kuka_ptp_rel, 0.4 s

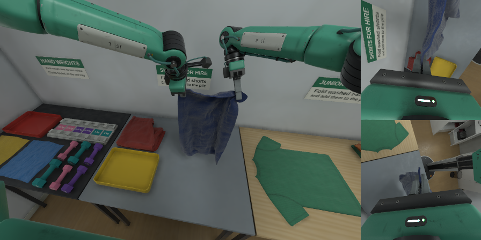R joints 112 10 -120 58 -49 115 -45, 634 -136 1324, -53 -25 -81, -85 15 50, 5. L joints 131 24 -125 106 -83 54 -11, 625 76 1324, 44 -9 -89, -90 -5 -44, 3. Torso joints 847. Base. Head 9 43. Camera 139 13 1643, 72 11 -69, 15 -99 0

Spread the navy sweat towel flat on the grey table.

R: GRIP(0.0)
L: GRIP(0.0)
